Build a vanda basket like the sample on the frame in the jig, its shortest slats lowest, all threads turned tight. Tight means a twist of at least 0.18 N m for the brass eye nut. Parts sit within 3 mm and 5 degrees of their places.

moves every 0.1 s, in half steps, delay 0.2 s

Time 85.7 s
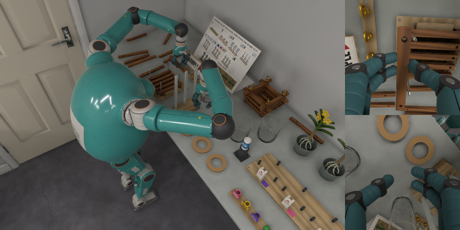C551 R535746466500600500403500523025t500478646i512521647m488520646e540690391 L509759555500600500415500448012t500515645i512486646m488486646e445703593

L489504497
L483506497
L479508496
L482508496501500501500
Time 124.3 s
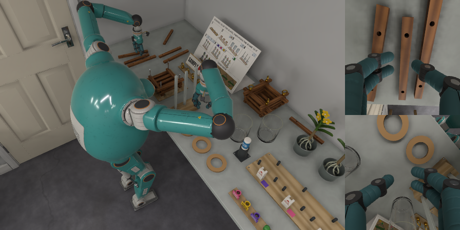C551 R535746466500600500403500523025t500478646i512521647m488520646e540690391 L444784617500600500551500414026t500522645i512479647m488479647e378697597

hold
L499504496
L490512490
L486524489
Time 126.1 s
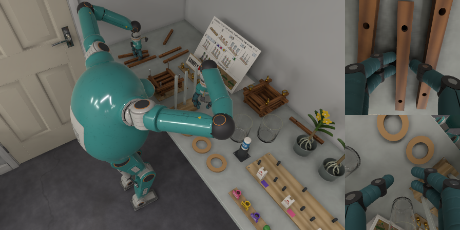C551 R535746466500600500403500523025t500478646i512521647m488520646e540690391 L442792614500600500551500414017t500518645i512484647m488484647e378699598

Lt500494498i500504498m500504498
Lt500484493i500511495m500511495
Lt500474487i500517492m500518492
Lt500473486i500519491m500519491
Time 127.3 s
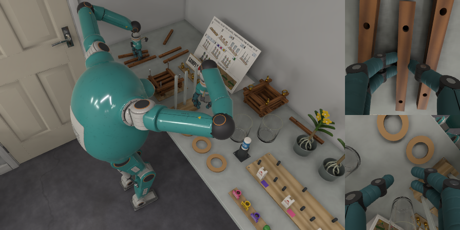C551 R535746466500600500403500523025t500478646i512521647m488520646e540690391 L442792614500600500551500414012t500516644i512487646m488487646e378699598

L506472494
L517462483
L533456465
Re500500500 L550456448e523494506
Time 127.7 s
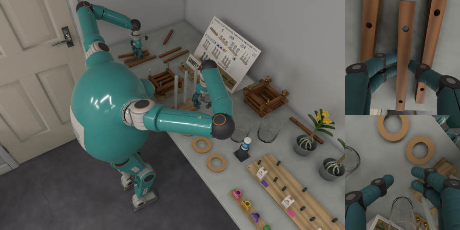C551 R535746466500600500403500523025t500478646i512521647m488520646e540690391 L443787612500600500551500414012t500516644i512487646m488487646e377697597

L563454435
L568452430
L567452426499498501500
L567452426
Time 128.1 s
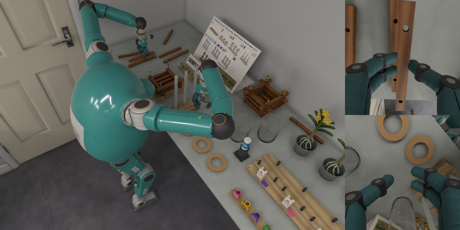C551 R535746466500600500403500523025t500478646i512521647m488520646e540690391 L455777599500600501551501414012t500516644i512487646m488487646e384697599

L568452427499498499500
L568452427
L563454433e576494506
L554462441
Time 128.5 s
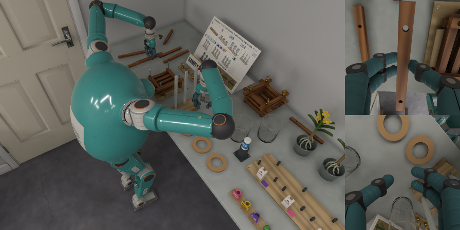C551 R535746466500600500403500523025t500478646i512521647m488520646e540690391 L469766583500600500552500415012t500516644i512487646m488487646e398698602

L541470456
L526480472
L513490485
L506498494
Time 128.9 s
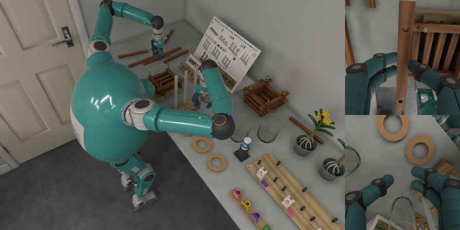C551 R535746466500600500403500523025t500478646i512521647m488520646e540690391 L478759573500600500552500415012t500516644i512487646m488487646e410697602

hold
L500500500
hold
L500502497
L503504492
L506508483501498501500
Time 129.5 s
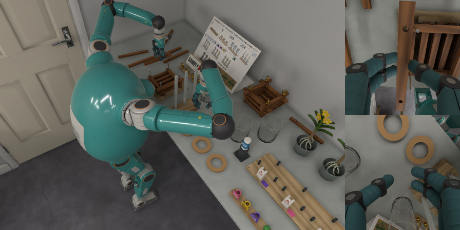C551 R535746466500600500403500523025t500478646i512521647m488520646e540690391 L479759572500600500552500415012t500516644i512487646m488487646e411697602

L507510479503498503500
L507512479
L506512483501500501500
L503510489
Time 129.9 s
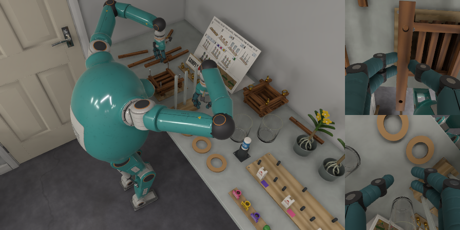C551 R535746466500600500403500523025t500478646i512521647m488520646e540690391 L480761569499600501553502415012t500516644i512487646m488487646e415698602

L501506496
L500506500
L500508500
L500512500
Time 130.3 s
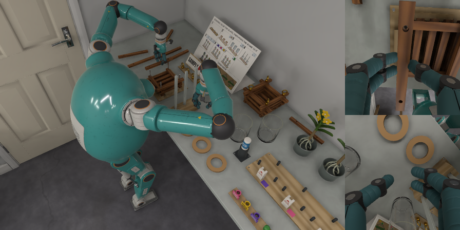C551 R535746466500600500403500523025t500478646i512521647m488520646e540690391 L481763567498600502553502415012t500516644i512487646m488487646e417699602

L500514500
L500514500
L500512500
L500510500
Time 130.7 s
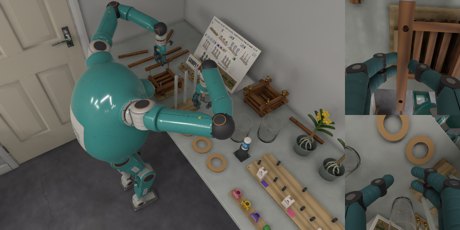C551 R535746466500600500403500523025t500478646i512521647m488520646e540690391 L481765567498600502553502415012t500516644i512487646m488487646e417701602

hold
hold
hold
L500508500
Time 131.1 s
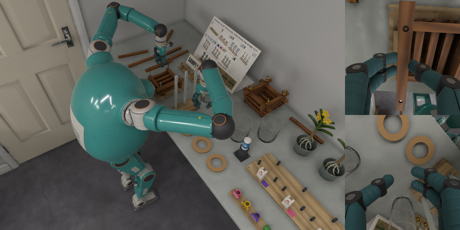C551 R535746466500600500403500523025t500478646i512521647m488520646e540690391 L481767567499600502553502415012t500516644i512487646m488487646e417701602

L500518500
L499536499
L499546501
L500544500501500499500
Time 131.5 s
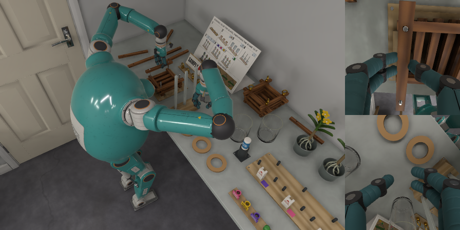C551 R535746466500600500403500523025t500478646i512521647m488520646e540690391 L481771567498600502553502415012t500516644i512487646m488487646e418703603

L500536500
L500526500
L500518500
hold
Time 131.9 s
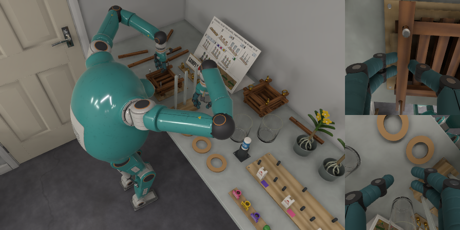C551 R535746466500600500403500523025t500478646i512521647m488520646e540690391 L481779567499600502553502415012t500516644i512487646m488487646e418707603

hold
hold
R500500489 Lt500487495i500510496m500510496
R500500475 Lt500501500i500501500m500501500
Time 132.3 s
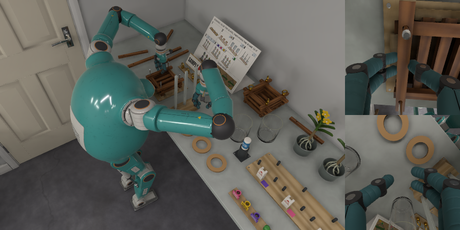C551 R535746466500600500403500523025t500478646i512521647m488520646e540690391 L481780567499600502553503415012t500516644i512487646m488487646e419708603

R503498452 Lt500501500i500499500m500499500
R503498432 Lt500502500i500498500m500498500
R503498424 L500500500t500503500i500496500m500496500
R502498425 L500496500
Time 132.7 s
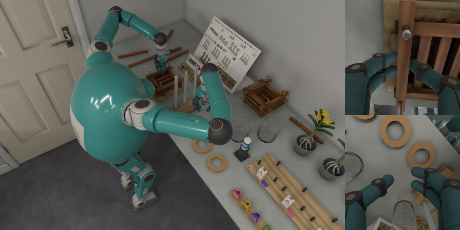C551 R536746456500600500403500523025t500478646i512521647m488520646e534689381 L481780567499600502553502415016t500518645i512485646m488485646e419708603

R502500445 L500486500i500497500m500497500
R500500466 L500472500497500500500i500497500m500497500
R502500484 L499448501496500499500t500501500
L500428503i500498500e484460498
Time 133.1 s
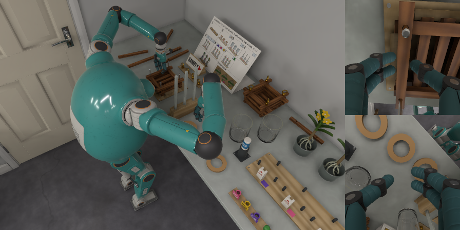C551 R536745444500600500403500523025t500478646i512521647m488520646e525688369 L481777566499600501553502415022t500520645i512481646m488481646e418706603

L500426511499498499500t500501501m500499500e483458497
L497438525499494501500
L493470555499490501500
L488504582500484500500
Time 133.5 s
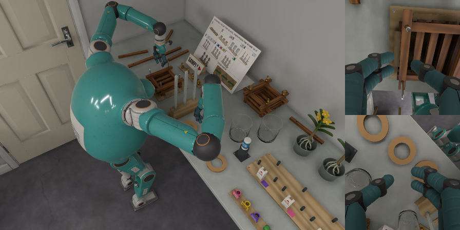C551 R536745443500600500403500523025t500478646i512521647m488520646e525688369 L480762569500600500555500416025t500522645i512479646m488479646e414699602

L485526588500484500500
L487532578500486500500
L491528557500488500500
L494518534
